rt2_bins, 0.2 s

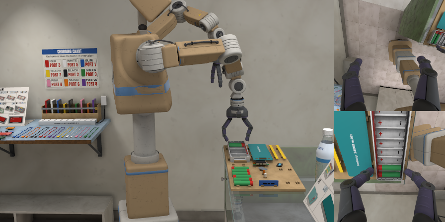R 406 -78 61, 0 0 -100, -96 27 0, 72, tips 0 -45 146, 0 44 147. L 396 220 267, 0 0 -100, 0 -100 0, 126, tips 0 75 146, 0 -74 147. Base. Camera -163 -1765 580, 15 97 -22, 99 -16 -3

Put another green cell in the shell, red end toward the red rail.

0 122 106 131 125 129 84 109 128 128 128 128 128 128 128 128 128 128 128 128 0 128 128 128 128 128 128 128 128 128
